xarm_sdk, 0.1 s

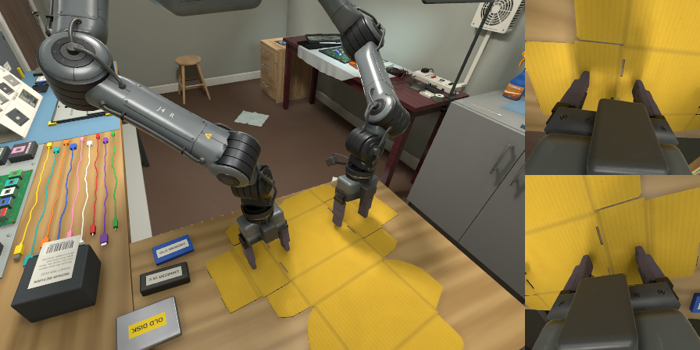R 521 -126 872, 19 8 -98, -6 -99 -9, 80. L 539 127 871, 16 -11 -98, -10 -99 9, 80. Base. Camera 847 -343 1437, -66 40 -64, 53 85 0
right.set_servo_cartesian([521.3, -125.5, 871.9, -174.5, -10.8, -4.4])
right.set_gripper_position(721)
left.set_servo_cartesian([539.2, 126.8, 871.2, 174.6, -9.5, -4.9])
left.set_gripper_position(721)
base.move(0.0, 0.0, 0.0)

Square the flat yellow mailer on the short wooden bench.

right.set_servo_cartesian([500.9, -125.1, 867.9, -173.8, -10.0, -10.2])
right.set_gripper_position(723)
left.set_servo_cartesian([545.5, 124.3, 867.5, 174.0, -10.1, -10.5])
left.set_gripper_position(723)
base.move(-0.1, -0.1, 0.0)
